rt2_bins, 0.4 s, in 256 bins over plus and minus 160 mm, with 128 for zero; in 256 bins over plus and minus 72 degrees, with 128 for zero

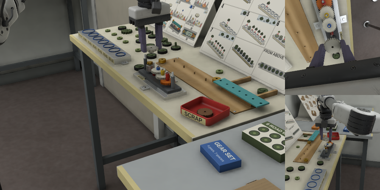R 674 90 111, 0 0 -100, -96 -28 0, 39. Camera 478 -1053 508, 13 89 -43, 98 -17 -6

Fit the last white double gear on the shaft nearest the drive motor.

0 131 121 109 128 128 128 179
